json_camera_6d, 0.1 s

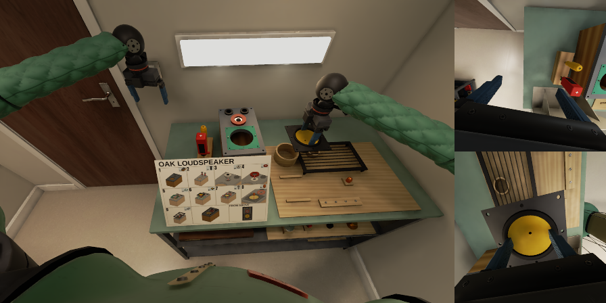R 326 -68 723, 0 63 78, 8 78 -63, 73. L -303 -207 715, 0 63 78, 99 10 -8, 110. Base. Camera 781, 0 -63 -78
{"right": {"position": [0.326, -0.068, 0.723], "rotation": [0.996, -0.068, 0.050, 0.084, 0.775, -0.626], "gripper": 0.073}, "left": {"position": [-0.303, -0.207, 0.715], "rotation": [0.130, -0.769, 0.625, 0.991, 0.101, -0.083], "gripper": 0.110}, "base": [0.000, 0.000, 0.000]}

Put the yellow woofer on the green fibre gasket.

{"right": {"position": [0.275, -0.090, 0.717], "rotation": [0.996, -0.066, 0.052, 0.084, 0.776, -0.625], "gripper": 0.082}, "left": {"position": [-0.304, -0.207, 0.715], "rotation": [0.130, -0.770, 0.624, 0.991, 0.101, -0.083], "gripper": 0.110}, "base": [0.000, 0.000, 0.000]}
